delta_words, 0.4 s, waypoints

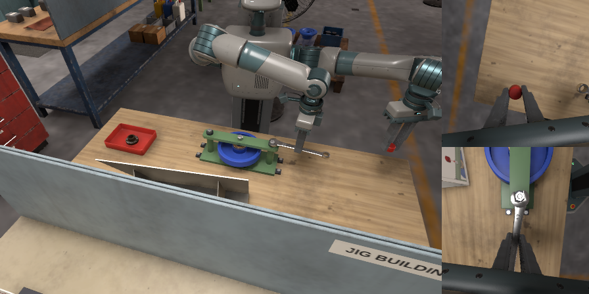R 267 682 692, 0 100 2, 41 -2 91, 17. L 543 630 640, 0 100 0, -99 0 -11, 29. Base. Camera 813, -1 70 71, 100 1 0

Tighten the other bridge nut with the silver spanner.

R right 7 away 2 tipnear 1 ccw 3 close 17 L right 0 close 10 B500500500
